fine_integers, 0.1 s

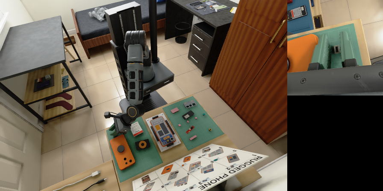R 408 -402 28, -17 -74 -65, -98 22 0, 19. Base. Camera 825 -392 749, -58 27 -77, 51 86 -8
40785,-40214,2750,14907,-18542,6820,1875,0,0,0

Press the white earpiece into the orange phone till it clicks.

40773,-40210,2529,14921,-18542,6821,1875,17,-1,-1
